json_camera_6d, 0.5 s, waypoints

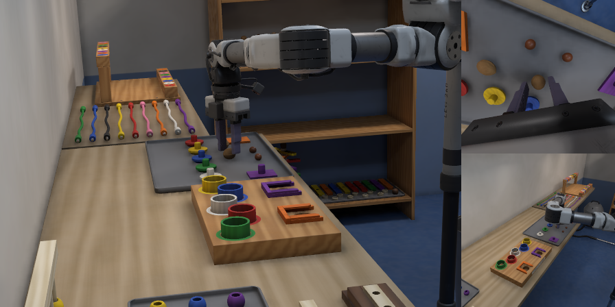R -4 -15 1834, 5 97 24, 64 15 -75, 40. Base. Camera 481, -5 -97 -25
{"arm": {"position": [-0.004, -0.015, 1.834], "rotation": [0.764, -0.189, 0.617, 0.643, 0.155, -0.750], "gripper": 0.040}, "base": [0.000, 0.000, 0.000]}

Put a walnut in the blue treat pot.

{"arm": {"position": [-0.003, -0.008, 1.836], "rotation": [0.758, -0.191, 0.624, 0.651, 0.155, -0.743], "gripper": 0.019}, "base": [0.000, 0.000, 0.000]}
